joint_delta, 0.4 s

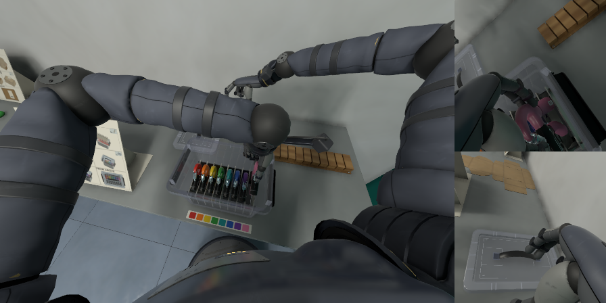R joints 118 43 -137 87 -17 29 139, 607 -167 241, -8 35 -93, 76 63 17, 64, tips 15 7 124, 24 86 125, 6 86 125, -10 40 66, -21 40 59. L joints 99 -7 -92 108 77 -84 91, 314 -159 226, -26 11 -96, -86 43 28, 50, tips 15 -14 124, 24 -76 125, 6 -81 126, -10 -43 56, -22 -42 51. Torso joints 677. Base. Camera 122 -18 619, 57 -14 -81, -24 -97 0

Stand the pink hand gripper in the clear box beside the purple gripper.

R500500500500500501500494t501505500i500497500m500496500r500500500l500500500 L499485486502484488512485t502471493i498512498m501518496r500501500l500500500 B500500500
